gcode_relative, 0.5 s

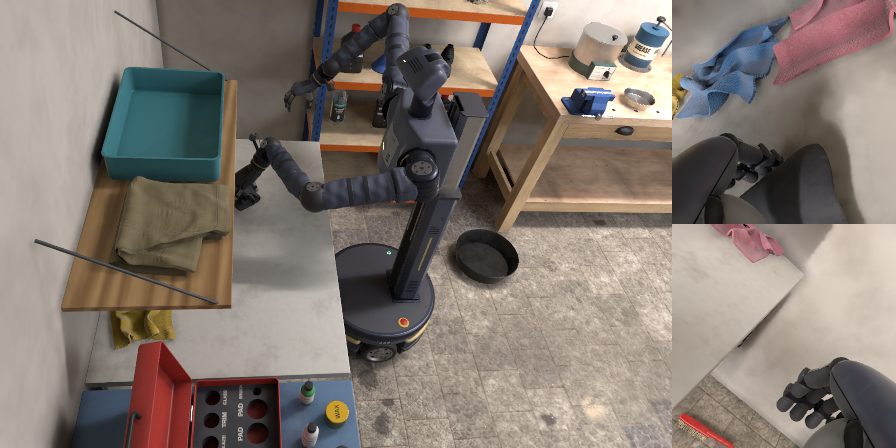R 395 -441 895, 9 1 -100, 99 10 9, 55, tips 15 12 124, 21 82 125, 4 82 125, -13 82 122, -27 84 109. L 618 -16 817, 0 0 -100, -89 -46 0, 96, tips 15 12 123, 21 -106 124, 4 -106 126, -12 -107 122, -28 -103 103. Base. Camera 598 1382 2204, -17 -66 -73, -99 10 13

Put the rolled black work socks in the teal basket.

T2 G91 G1 X0.2 Y0.1 Z-2.0 A0.0 B0.0 C0.0 S85.9
T2 M100 (thumb) 0.2 -11.1 1.3
T2 M100 (index) 0.1 11.2 1.0
T2 M100 (middle) -0.1 10.8 -0.6
T2 M100 (ring) -0.1 10.0 0.6
T2 M100 (little) 0.2 9.9 5.3
